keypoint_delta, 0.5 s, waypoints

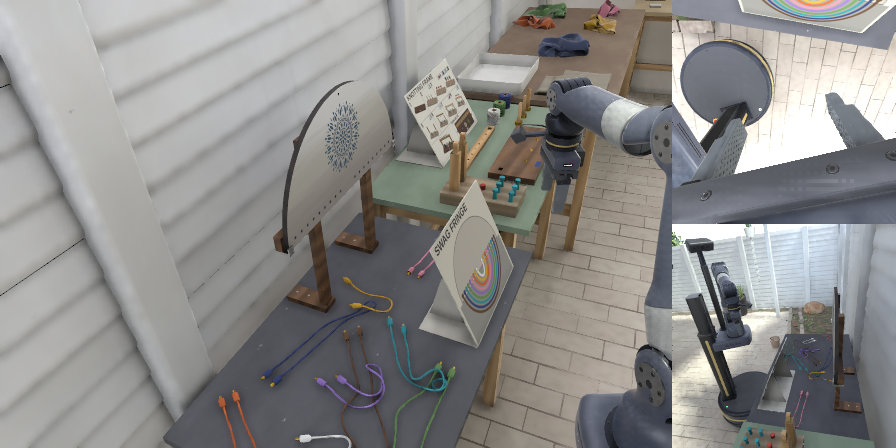R 403 641 949, -2 100 0, 7 0 100, 81. Base. Camera 1040, -6 57 82, 99 10 0

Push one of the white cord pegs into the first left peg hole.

R361586418475499558465499442
